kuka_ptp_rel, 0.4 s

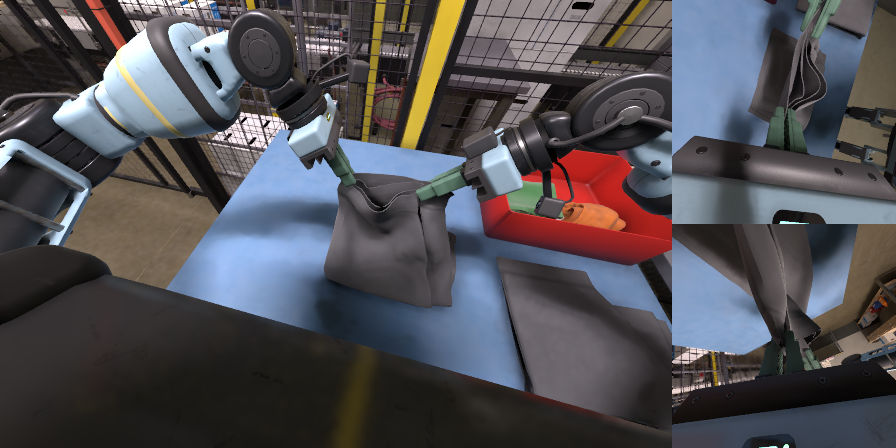R joints 113 45 -79 109 -70 61 -12, 478 -63 229, 0 68 -73, -95 22 20, 7. L joints 110 39 -69 109 100 -78 -13, 476 71 231, 2 -51 -86, -99 -13 5, 4. Torso joints 409. Base. Head 14 54. Camera 183 18 504, 56 14 -81, 25 -97 0

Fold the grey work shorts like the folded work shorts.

R: PTP_REL {A1 -1.85, A2 -4.38, A3 -1.53, A4 -9.88, A5 1.83, A6 2.28, A7 0.84}
R: GRIP(7.7)
L: PTP_REL {A1 -2.54, A2 -2.83, A3 -1.06, A4 -8.71, A5 0.00, A6 -0.05, A7 -3.38}
L: GRIP(0.0)
